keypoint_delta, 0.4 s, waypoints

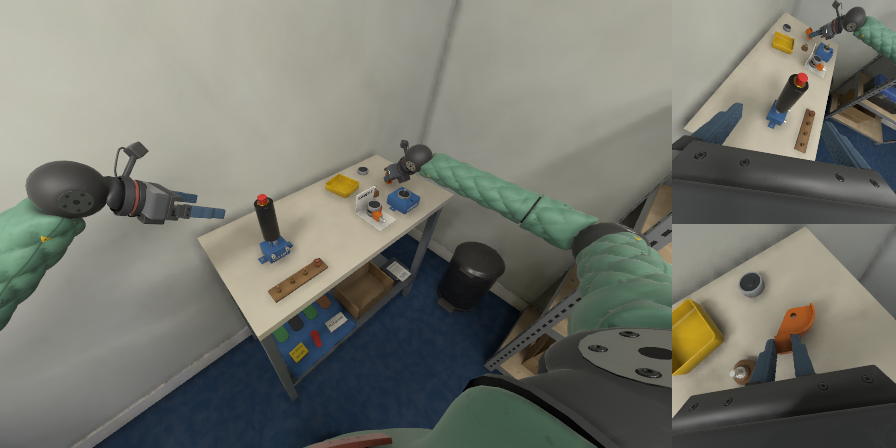R 218 572 862, -24 76 60, 93 1 37, 21. L -294 360 432, 54 62 57, 79 -14 -60, 110. Base. Camera 1421, 0 69 72, 100 0 0

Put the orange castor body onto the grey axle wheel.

R530442439503501496462500486 L500500499500500500500500500 B500500500
